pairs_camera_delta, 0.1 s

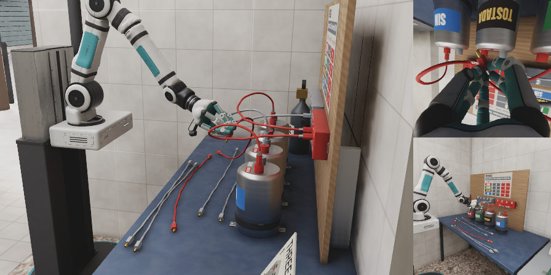R 76 -31 1364, 75 55 -38, 63 -76 16, 10, tips 0 -10 150, 24 -5 145, 15 16 147, 1 8 150, 0 0 147. Base. Camera 635, 0 -96 -29

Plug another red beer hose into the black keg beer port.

position x=+33 y=+5 z=-23 rotation rx=+3.1 ry=+5.0 rz=-9.4 grip=+22 thumb thumb_x=+0 thumb_y=+31 thumb_z=-22 index index_x=-31 index_y=+7 index_z=-19 middle middle_x=-23 middle_y=-27 middle_z=-24 ring ring_x=+20 ring_y=-38 ring_z=-32 little little_x=+35 little_y=+11 little_z=-30 | base forward=+0 left=+0 turn_left=+0.0
